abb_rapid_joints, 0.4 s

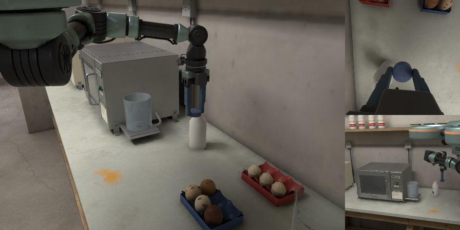R joints -20 97 99 86 82 82 -111, 503 -179 1034, -1 0 -100, -72 69 1, 42. Torso joints 665. Camera -327 -373 1382, 87 29 -39, 30 -95 -2
MoveAbsJ [-20.3,97.3,99.3,86.0,81.6,81.7,-110.5], vmax, fine, tool0;
g_MoveTo 41.6;
Set_torso [665.3];

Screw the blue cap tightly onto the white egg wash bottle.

MoveAbsJ [-7.5,95.7,101.0,59.4,79.5,83.9,-128.8], vmax, fine, tool0;
g_MoveTo 31.6;
